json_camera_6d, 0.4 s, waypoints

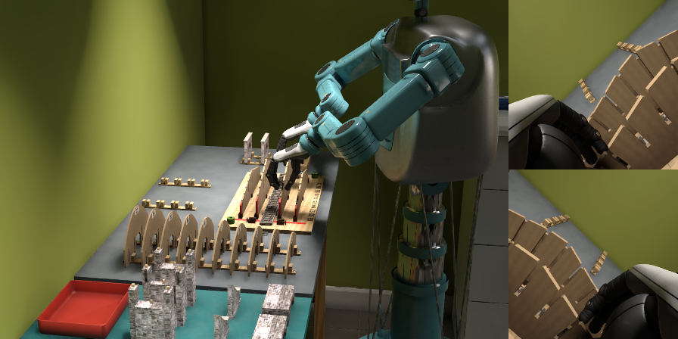R 114 -25 2411, -12 94 32, -98 -16 11, 16, tips 15 31 124, 24 62 126, 7 62 125. L 81 45 2223, -12 94 33, 98 16 -11, 14, tips 15 -32 125, 23 -62 126, 6 -61 125. Base. Camera 817, 0 -95 -31
{"right": {"position": [0.114, -0.025, 2.411], "rotation": [-0.158, 0.299, -0.941, -0.980, -0.163, 0.112], "gripper": 0.016, "thumb": [0.015, 0.031, 0.124], "index": [0.024, 0.062, 0.126], "middle": [0.007, 0.062, 0.125]}, "left": {"position": [0.081, 0.045, 2.223], "rotation": [0.154, -0.308, 0.939, 0.981, 0.160, -0.109], "gripper": 0.014, "thumb": [0.015, -0.032, 0.125], "index": [0.023, -0.062, 0.126], "middle": [0.006, -0.061, 0.125]}, "base": [0.000, 0.000, 0.000]}

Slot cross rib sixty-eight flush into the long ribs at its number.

{"right": {"position": [0.102, -0.082, 2.417], "rotation": [-0.136, 0.305, -0.942, -0.985, -0.145, 0.095], "gripper": 0.025, "thumb": [0.015, 0.026, 0.124], "index": [0.024, 0.067, 0.126], "middle": [0.007, 0.067, 0.125]}, "left": {"position": [0.082, 0.010, 2.183], "rotation": [0.154, -0.302, 0.941, 0.982, 0.153, -0.112], "gripper": 0.014, "thumb": [0.015, -0.032, 0.125], "index": [0.023, -0.062, 0.126], "middle": [0.006, -0.062, 0.125]}, "base": [0.000, 0.000, 0.000]}
